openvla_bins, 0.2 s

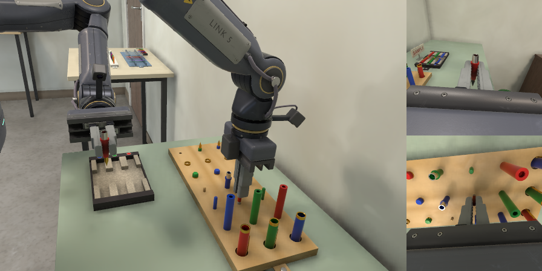R 73 102 588, -7 90 43, 35 42 -84, 5. L -157 19 492, 35 42 -83, -93 10 -34, 10. Base. Camera 374, 6 -90 -43

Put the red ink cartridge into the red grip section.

129 108 118 128 128 128 0 128 128 128 128 128 128 0 128 128 128
